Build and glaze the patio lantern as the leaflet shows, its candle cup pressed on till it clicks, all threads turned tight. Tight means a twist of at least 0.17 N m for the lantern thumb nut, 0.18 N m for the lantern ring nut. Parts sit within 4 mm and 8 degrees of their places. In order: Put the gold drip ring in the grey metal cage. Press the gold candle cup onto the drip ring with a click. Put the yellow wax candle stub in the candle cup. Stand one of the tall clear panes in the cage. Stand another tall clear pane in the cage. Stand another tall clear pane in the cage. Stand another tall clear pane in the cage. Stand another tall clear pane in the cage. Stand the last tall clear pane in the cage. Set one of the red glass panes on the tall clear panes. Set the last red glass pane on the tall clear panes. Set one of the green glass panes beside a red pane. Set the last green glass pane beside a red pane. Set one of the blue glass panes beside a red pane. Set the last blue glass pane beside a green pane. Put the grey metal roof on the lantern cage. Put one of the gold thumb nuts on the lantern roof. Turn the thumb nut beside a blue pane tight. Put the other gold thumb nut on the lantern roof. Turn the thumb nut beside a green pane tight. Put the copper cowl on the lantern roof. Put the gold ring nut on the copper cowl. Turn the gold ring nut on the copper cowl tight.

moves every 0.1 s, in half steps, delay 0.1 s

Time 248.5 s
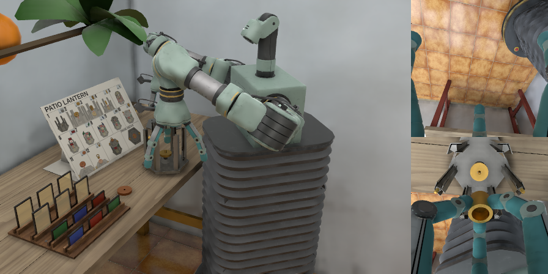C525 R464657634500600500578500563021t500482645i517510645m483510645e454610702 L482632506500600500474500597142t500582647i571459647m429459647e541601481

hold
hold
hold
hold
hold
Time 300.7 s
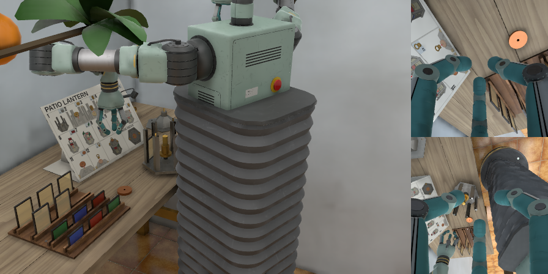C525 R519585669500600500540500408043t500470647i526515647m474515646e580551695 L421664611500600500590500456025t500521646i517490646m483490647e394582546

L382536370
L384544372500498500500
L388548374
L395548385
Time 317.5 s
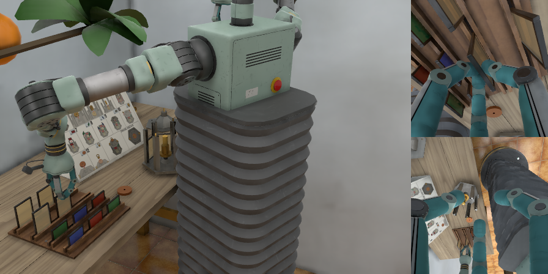C525 R519585669500600500540500408043t500470647i526515647m474515646e579551695 L392689544500600500410500543001t500512646i505495646m494495646e409592487

L533432539500530500500
L554428571500552500500
L572422594500570500500
L585420609498582500500e460520567
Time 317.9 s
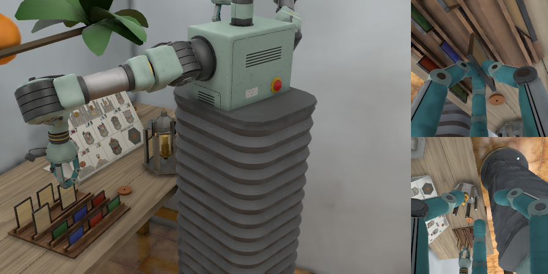C525 R519585669500600500540500408043t500470647i526515647m474515646e579551695 L395681547500600500414500550001t500512646i505495646m494495646e409590486

L589416616500588500500
L591416618500590500500
L591416618500592500500i477516480
L593416616500592500500
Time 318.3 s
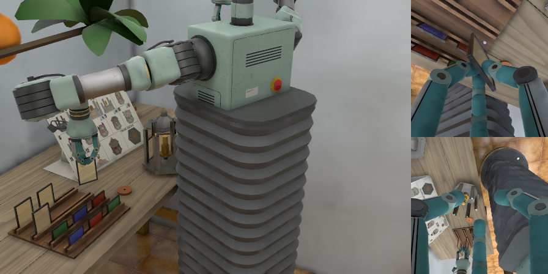C525 R519585669500600500540500408043t500470647i526515647m474515646e579551695 L409667566500600500447500585001t500512646i505495646m494495646e403593497

L593416616500592500500
L593418616500590500500
L593422618500590500500e467474676
L594432622502590502500e481468685
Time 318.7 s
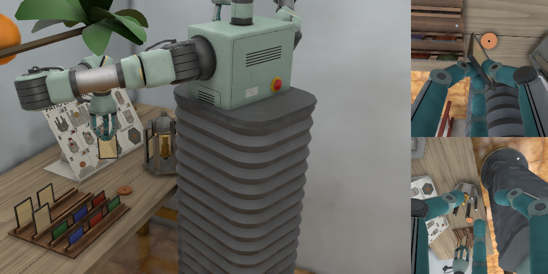C525 R519585669500600500540500408043t500470647i526515647m474515646e579551695 L423655584500600500494500600001t500512646i505496646m494496646e396594519

L598442624504592502500e498464693
L602460629506592504500
L602474627508590505500
L593490616510584505500
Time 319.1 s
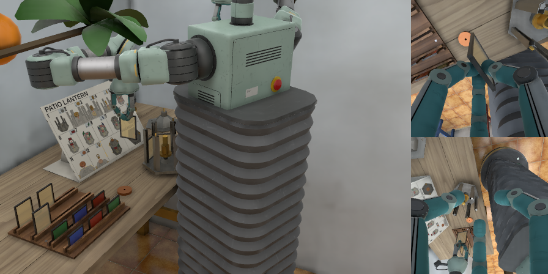C525 R519585670500600500540500408043t500470647i526515647m474515646e579551695 L437646603499600501541499591001t500512646i505496646m494496646e394589548

L580500599510574505500t499478487i478517481
L557516569508552503500
L535528541
L515528517t500479487i476515480
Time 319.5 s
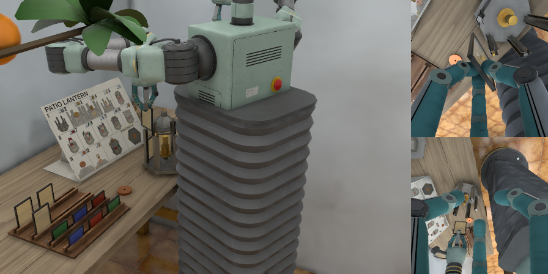C525 R519585670500600500540500408043t500470647i526515647m474515646e580551695 L450645620498600506575498566001t500512646i505496646m495496646e399586570

hold
L500506498
hold
hold
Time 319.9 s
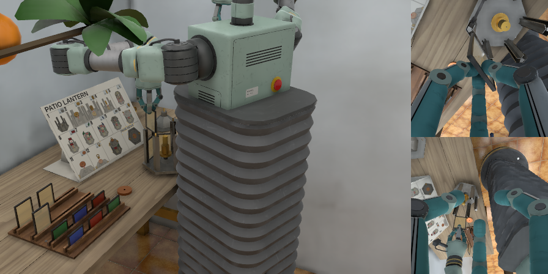C525 R519585670500600500540500408043t500470647i526515647m474515646e580551695 L452649623498600507578497562001t500511646i505495646m494495646e401589573

hold
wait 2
L498498494
hold
hold
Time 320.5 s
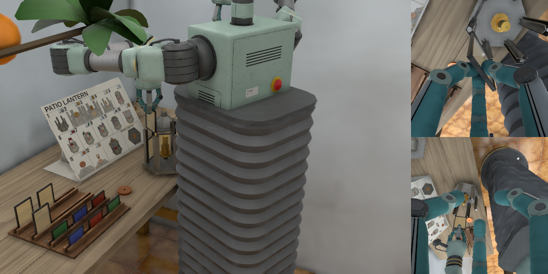C525 R519585670500600500540500408043t500470647i526515647m474515646e580551695 L452649623498600507578497563001t500511646i505495646m494495646e400589573

hold
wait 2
L500502498500500502500
L498506500
L498510500500502502500
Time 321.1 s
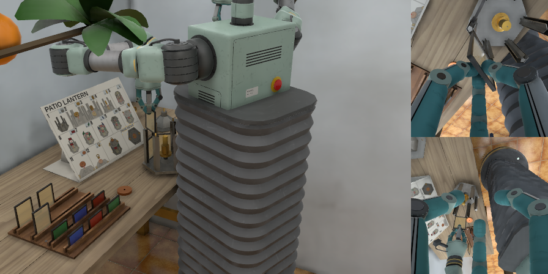C525 R519585670500600500540500408043t500470647i526515647m474515646e580551695 L452650622498600507578497563001t500511646i505495646m494495646e400589572

L500510498
L502508494
L502508496498500500500
L500508498496500498500
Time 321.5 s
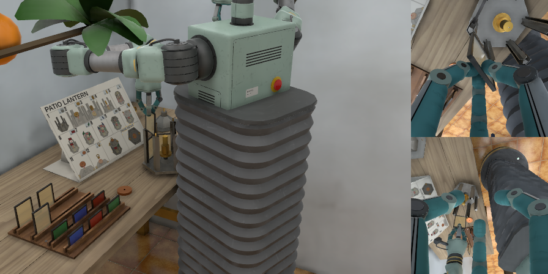C525 R519585670500600500540500408043t500470647i526515647m474515646e580551695 L452651623497600507578498562001t500511646i505495646m494495646e401590573

L496510502494500496500
L496510504493500493500
L494510503493500493500
L496508504495500494500
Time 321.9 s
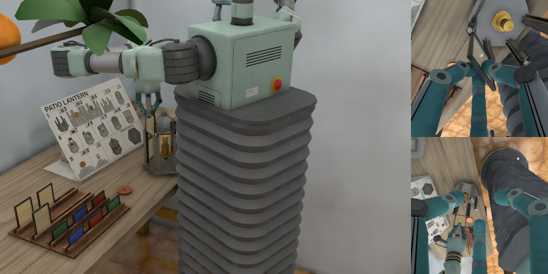C525 R519585670500600500540500408043t500470647i526515647m474515646e580551695 L452653623500600504578498562001t500511646i505495646m494495646e401591573

L498504502496500496500
hold
hold
hold
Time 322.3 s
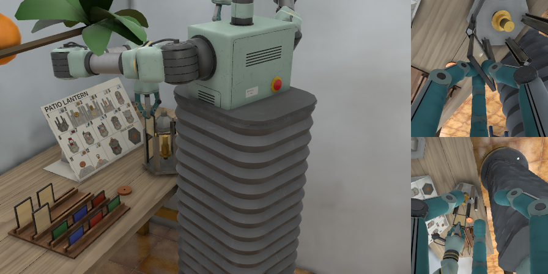C525 R519585670500600500540500408043t500470647i526515647m474515646e580551695 L451654624502600501578498562001t500511646i505495646m494495646e401592573

L500518496
L500540496
L500570496
L500590498
L500606498
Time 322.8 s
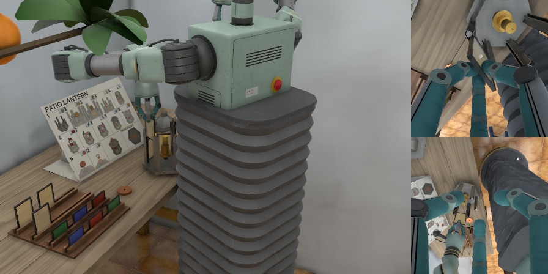C525 R519585670500600500540500408043t500470647i526515647m474515646e580551695 L451659624502600501578498562001t500511646i505495646m494495646e401595573

L500610498
L500606496
L502594496
L502572496
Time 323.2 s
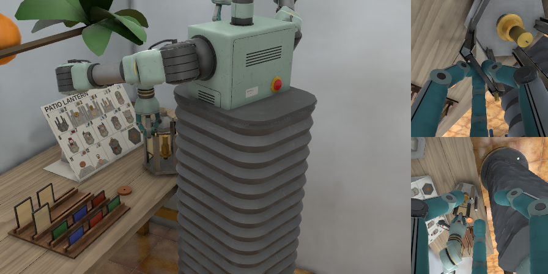C525 R519585670500600500540500408043t500470647i526515647m474515646e580551695 L451676624502600501578498562001t500511646i505495646m494495646e403606572

L502550498t500484491i481512486m519512486
L500528498t500494497i493504496m507504496
Lt500501500i501500500m499500500
L500504498t500502500i502499500m498499500
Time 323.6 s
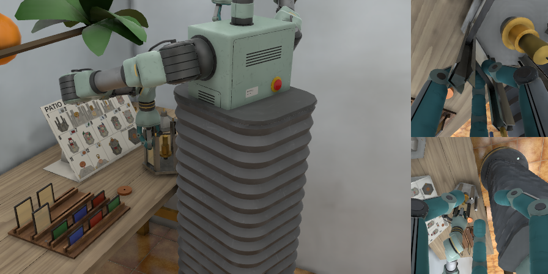C525 R519585670500600500540500408043t500470647i526515647m474515646e580551695 L451686624502600501578498562002t500512646i505495646m494495646e405612571

Lt500503500i503499500m497499500
Lt500504500i503498500m497498500
Lt500506500i508497500m492497500
Lt500503500i508497500
